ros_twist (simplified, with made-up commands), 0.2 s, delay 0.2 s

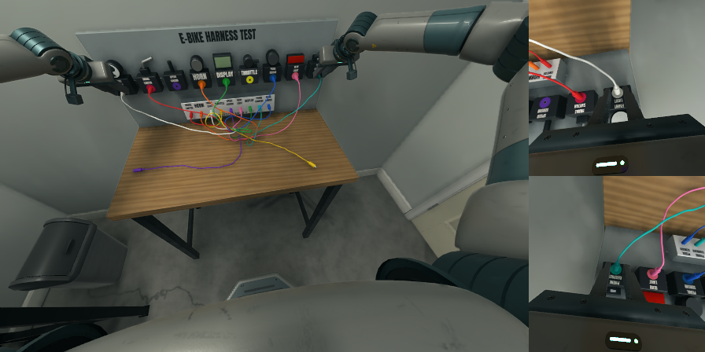R 862 -378 214, 71 0 -71, 0 100 0, 28. L 857 405 214, 71 1 -71, -1 100 0, 28. Base. Camera 130 -13 555, 58 -10 -81, -17 -99 0

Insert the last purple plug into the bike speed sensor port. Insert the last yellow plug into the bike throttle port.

right_twist: {linear: {x: -0.117, y: 0.039, z: 0.016}, angular: {x: 0.00, y: 0.00, z: -0.70}}
right_gripper: {position: 0.028}
left_twist: {linear: {x: -0.097, y: -0.011, z: 0.022}, angular: {x: 0.00, y: 0.00, z: 0.49}}
left_gripper: {position: 0.028}
cmd_vel: {linear: {x: 0.000, y: 0.000}, angular: {z: 0.00}}
